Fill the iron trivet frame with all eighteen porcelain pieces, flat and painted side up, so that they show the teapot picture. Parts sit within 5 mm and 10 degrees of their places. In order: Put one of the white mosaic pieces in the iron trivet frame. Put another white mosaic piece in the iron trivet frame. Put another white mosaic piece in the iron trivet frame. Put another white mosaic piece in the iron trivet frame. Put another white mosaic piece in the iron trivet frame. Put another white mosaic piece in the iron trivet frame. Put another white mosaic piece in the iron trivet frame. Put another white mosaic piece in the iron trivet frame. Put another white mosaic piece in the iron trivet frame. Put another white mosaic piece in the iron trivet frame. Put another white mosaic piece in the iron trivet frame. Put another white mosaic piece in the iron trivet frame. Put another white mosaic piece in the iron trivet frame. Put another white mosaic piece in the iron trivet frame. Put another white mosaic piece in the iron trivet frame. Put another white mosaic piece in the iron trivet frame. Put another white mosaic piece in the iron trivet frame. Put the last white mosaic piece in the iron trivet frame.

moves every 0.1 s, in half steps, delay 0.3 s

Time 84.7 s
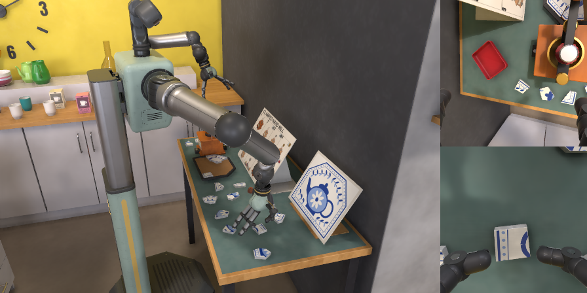C526 R536714522498600499409498458042t500470629i523601631m500529631r477602629e507593475 L496641720535593491408532480126t500576645i523397629m500426647r477397629e399575738

hold
hold
R497498503
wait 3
R500512500
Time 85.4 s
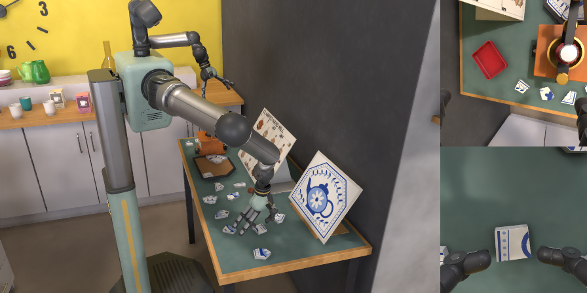C526 R536714522498600499409498458042t500470629i523601631m500529631r477602629e507593476 L496640720535593491408532480126t500576645i523397629m500426647r477397629e399575738

R500524500
R499526498
R498520499
R498510499
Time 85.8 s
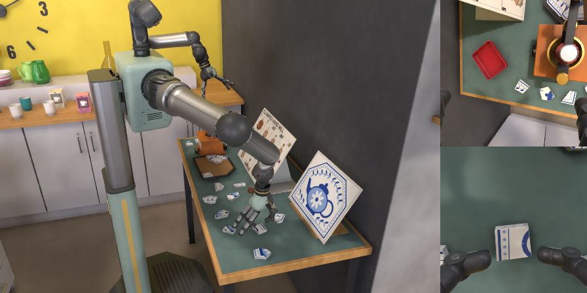C526 R536715523498600499409498458042t500470629i523601631m500529631r477602629e508594476 L496640720535593491408532480126t500576645i523397629m500426647r477397629e398575738

hold
hold
hold
hold
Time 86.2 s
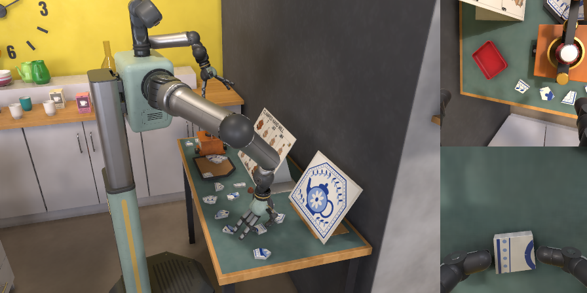C526 R536720523498600499409498458042t500470629i523601631m500529631r477602629e509595478 L496641720535593491408532480126t500576645i523397629m500426647r477397629e398575738

R498502499t500504500i500502498m500496499
Rt500507500m500493499
R496502499t500510500m500490500
Rt500501499i500502498m500497499r500500501
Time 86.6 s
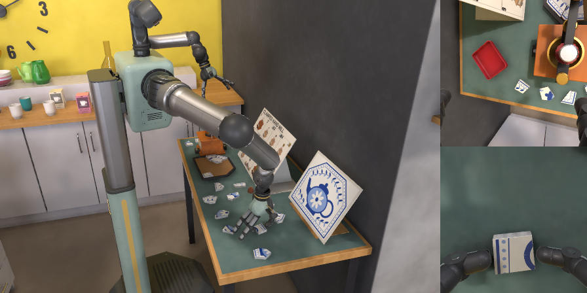C526 R536720523498600499409498458042t500470629i523601631m500529631r477602629e509595478 L496640720535593491408532480126t500576645i523397629m500426647r477397629e398575738

Rt500506497i500500499m500489495r500498502
Rt500512493i500497502m500480488r500495504
Rt500516492i500495504m500475486r500494505
Ri500495504r500494505
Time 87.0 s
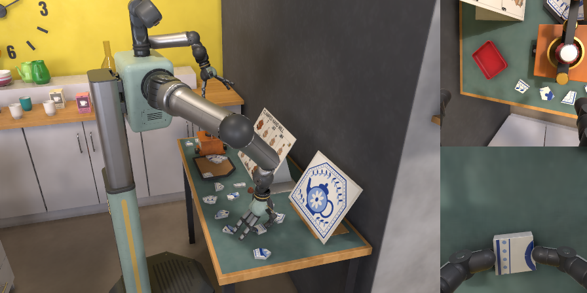C526 R536720523498600499409498458034t500473630i523600632m500525631r477603629e509596478 L496640720535593491408532480126t500576645i523397629m500426647r477397629e398575738

R499496498t500517491i500496503m500474485r500494505
R499494498r500493505
R500488500i500498501r500493504
R499484502i500498501r500493504
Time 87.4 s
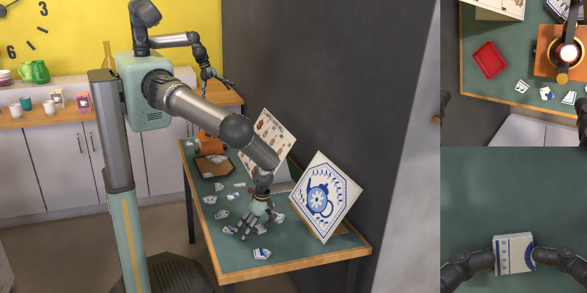C526 R536720523498600499409498458034t500473629i523592638m500525630r477596634e509596478 L496641720535593491408532480126t500576645i523397629m500426647r477397629e398575738

R498488499r500493504
R499494498i500496502r500493504
Ri500495503r500493504
Ri500495503r500493503
